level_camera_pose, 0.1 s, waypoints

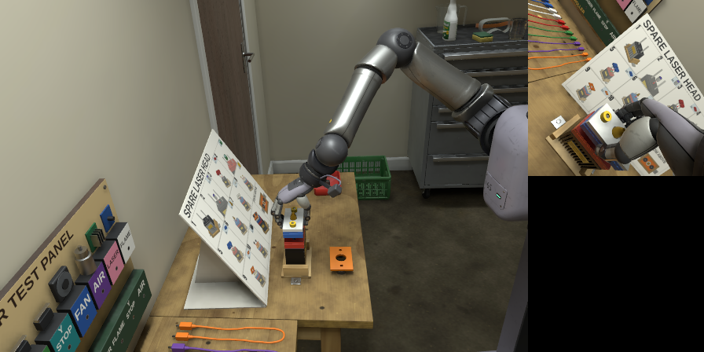R 11 603 830, 1 100 -1, -100 1 4, 41, tips 12 11 105, 18 65 106, 3 65 105, -11 64 102. Base. Camera 734, -5 49 87, 100 10 0
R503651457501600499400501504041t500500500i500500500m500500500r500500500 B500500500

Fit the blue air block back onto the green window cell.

R503654458501600499400501504026t500518497i500490499m500494499r500498500
